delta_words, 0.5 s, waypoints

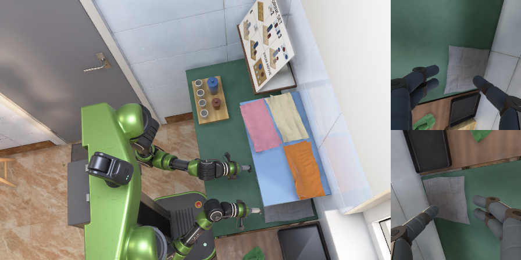R 53 1594 243, 45 89 3, -89 45 -6, 53, tips 0 -36 145, 12 34 146, -12 34 147. L 21 1596 438, 44 90 8, 88 -45 16, 52, tips 0 35 145, 12 -34 147, -12 -34 147. Base. Camera 1825, -12 91 39, 99 13 0

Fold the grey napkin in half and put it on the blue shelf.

R right 74 down 143 away 7 cw 2 open 1t500500500i500500500m500500500 L right 76 down 142 away 10 ccw 2 open 1t500500500i500500500m500500500 B500500500
